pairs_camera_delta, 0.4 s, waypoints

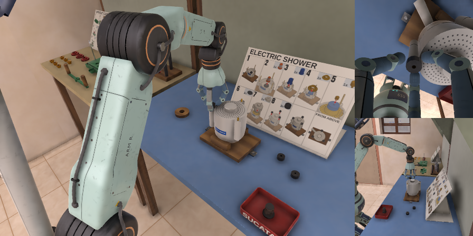R 124 -50 858, 10 79 60, 70 37 -61, 31, tips 0 -24 145, 21 10 145, -19 13 145. Camera 658, -11 -79 -60

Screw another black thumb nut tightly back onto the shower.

position x=+0 y=-22 z=-21 rotation rx=-0.1 ry=-0.8 rz=-0.6 grip=+8 thumb thumb_x=+0 thumb_y=-4 thumb_z=+1 index index_x=+3 index_y=+3 index_z=+1 middle middle_x=-4 middle_y=+1 middle_z=+1
